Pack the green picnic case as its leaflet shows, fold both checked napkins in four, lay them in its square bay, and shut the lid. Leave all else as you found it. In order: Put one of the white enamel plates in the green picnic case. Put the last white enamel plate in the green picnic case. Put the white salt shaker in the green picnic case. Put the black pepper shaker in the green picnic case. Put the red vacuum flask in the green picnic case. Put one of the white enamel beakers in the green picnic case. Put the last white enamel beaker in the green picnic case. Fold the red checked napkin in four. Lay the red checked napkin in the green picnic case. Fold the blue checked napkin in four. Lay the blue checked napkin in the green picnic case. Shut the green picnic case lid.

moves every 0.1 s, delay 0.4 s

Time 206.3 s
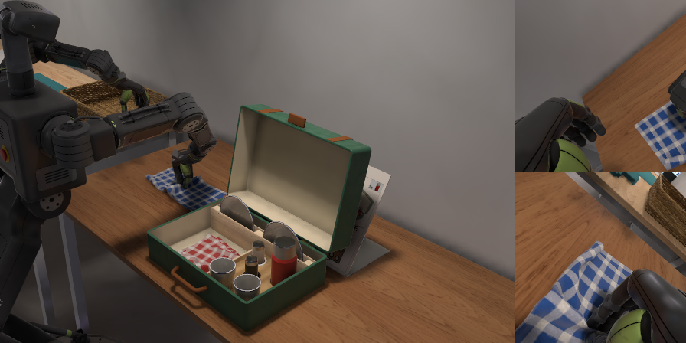C527 R440755712500600500430500572000t515532624i521547624m504548625r488547622l472549609e452661639 L402698730501600501425501434050t515486624i521421625m504420625r487420622l472418609e313648746

Ri498492497
R500497498
R500492498
R500487498t501518495e504495496
R500484497e506494493
R500483498m500495498e505494494
R500489499e503499497
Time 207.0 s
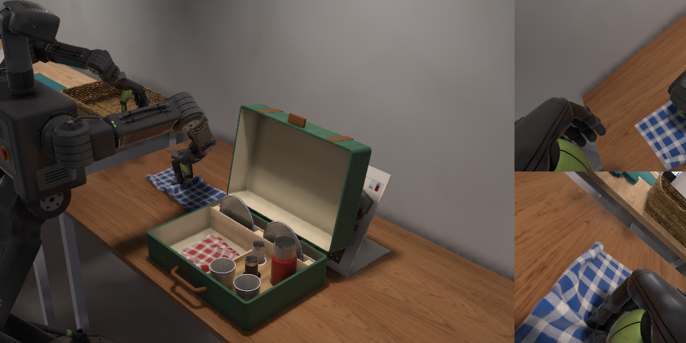C527 R440755712500600500430500572000t516532624i521546624m504547625r488547622l472549609e452660639 L402698730501600501425501433050t515486624i521421625m504420625r487420622l472418609e313648746

Rt501518494
hold
hold
hold
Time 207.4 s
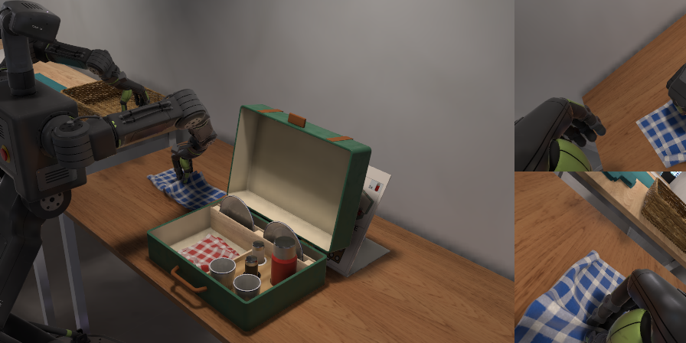C527 R440749712500600500430500572000t516534624i521548625m504548625r488547622l472549609e454657636 L402698730501600501425501434050t515486624i521421625m504420625r487420622l472418609e313648746

hold
R500499497
hold
hold
hold
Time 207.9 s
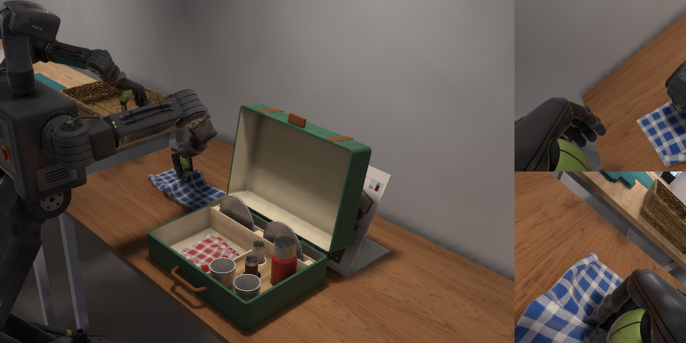C527 R440748712500600500430500572000t516534624i521548625m503547625r488547622l472549609e454657636 L402698730501600501425501434050t515486624i521421625m504420625r487420622l472418609e313648746

R500492498
R501484498e504495495
R502473497e507489489
R503464496e508485487
R503458496e508484486
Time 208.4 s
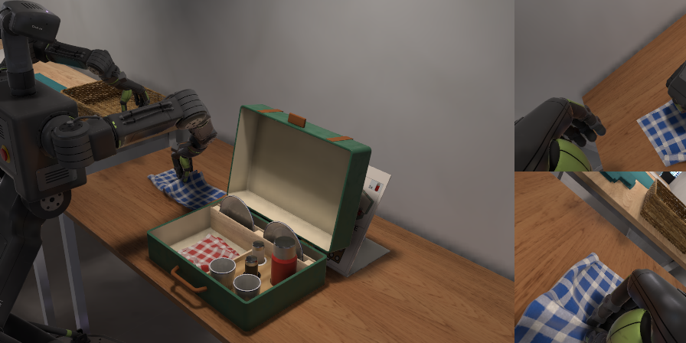C527 R440748711500600500430500572000t516534624i521548625m503547625r488547622l472549609e454657635 L402698730501600501425501434050t515486624i521421625m504420625r487420622l472418609e313648746

R503456496e507484485
R503457496
R503461496
R502470497
